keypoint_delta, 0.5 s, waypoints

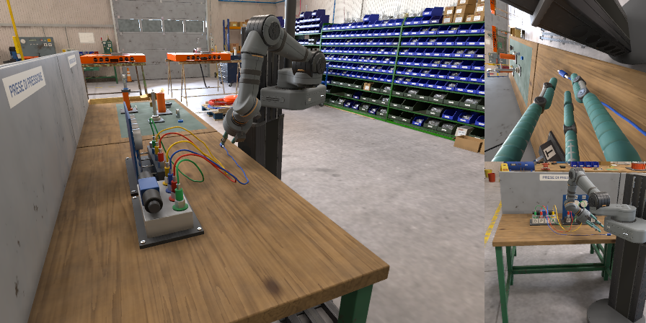R -62 371 1211, -25 61 75, 91 41 -2, 36. Base. Camera 432, 0 36 93, 100 1 0

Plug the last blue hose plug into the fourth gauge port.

R503518498498492502498492506 B501500500
